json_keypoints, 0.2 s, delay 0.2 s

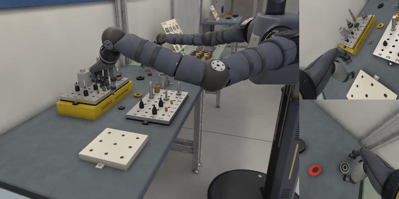R 666 -550 37, 0 0 -100, 96 -27 0, 52, tips 15 13 124, 23 80 125, 6 81 125, -10 40 66, -22 39 59. L 689 300 192, 0 0 -100, -70 72 0, 31, tips 15 -23 124, 24 -69 125, 6 -70 125, -10 -40 66, -22 -39 59. Base. Camera 425 1098 504, 13 -91 -40, -99 -12 -4
{"right": {"points": [665.5, -550.3, 156.9, 631.1, -540.6, 36.8, 700.3, -560.0, 36.9], "thumb": [15.2, 13.4, 124.0], "index": [23.4, 80.0, 125.2], "middle": [6.0, 80.6, 125.4], "ring": [-9.7, 40.3, 66.2], "little": [-21.7, 38.6, 59.4]}, "left": {"points": [689.4, 300.0, 312.1, 671.1, 318.0, 192.1, 707.0, 281.3, 192.2], "thumb": [15.4, -23.3, 124.2], "index": [23.6, -69.5, 124.8], "middle": [6.4, -69.8, 125.0], "ring": [-9.7, -40.2, 65.7], "little": [-21.7, -39.0, 59.5]}, "base": [0.0, 0.0, 0.000]}

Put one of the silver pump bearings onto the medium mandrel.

{"right": {"points": [665.6, -549.7, 155.2, 631.1, -540.1, 35.2, 700.5, -559.6, 35.3], "thumb": [15.3, 13.1, 124.0], "index": [23.4, 80.2, 125.2], "middle": [6.0, 80.0, 125.9], "ring": [-9.8, 40.4, 66.8], "little": [-21.5, 38.5, 59.3]}, "left": {"points": [689.6, 299.9, 312.1, 671.8, 318.4, 192.1, 707.7, 281.7, 192.1], "thumb": [15.2, -23.1, 124.2], "middle": [6.4, -69.6, 125.0], "ring": [-9.7, -40.1, 65.2], "little": [-21.5, -39.0, 59.6]}, "base": [0.1, 0.0, 0.000]}
